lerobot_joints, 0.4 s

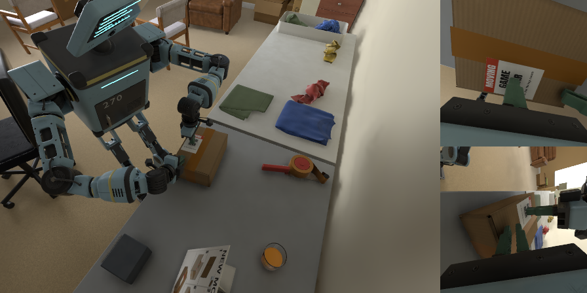R joints 85 29 -73 80 124 -66 -168, 489 -8 123, -31 81 -49, -20 45 87, 11. L joints 105 30 -89 108 83 -89 100, 446 100 120, 0 0 -100, 38 -93 0, 0. Torso joints 441. Base. Camera 958 -336 905, -39 49 -78, 76 65 3
{"right_j1.pos": 85.4, "right_j2.pos": 28.7, "right_j3.pos": -72.9, "right_j4.pos": 80.1, "right_j5.pos": 124.0, "right_j6.pos": -66.3, "right_j7.pos": -168.3, "right_grip.pos": 10, "left_j1.pos": 105.3, "left_j2.pos": 30.5, "left_j3.pos": -89.5, "left_j4.pos": 108.3, "left_j5.pos": 83.0, "left_j6.pos": -88.7, "left_j7.pos": 100.1, "left_grip.pos": 0, "t1.pos": 440.5, "forward.pos": 0.0, "left.pos": 0.0, "turn_left.pos": 0.0}

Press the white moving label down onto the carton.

{"right_j1.pos": 85.5, "right_j2.pos": 28.6, "right_j3.pos": -73.2, "right_j4.pos": 79.8, "right_j5.pos": 123.5, "right_j6.pos": -66.3, "right_j7.pos": -168.2, "right_grip.pos": 11, "left_j1.pos": 104.7, "left_j2.pos": 30.5, "left_j3.pos": -89.8, "left_j4.pos": 108.2, "left_j5.pos": 82.1, "left_j6.pos": -88.1, "left_j7.pos": 100.0, "left_grip.pos": 0, "t1.pos": 440.1, "forward.pos": 0.0, "left.pos": 0.0, "turn_left.pos": 0.0}
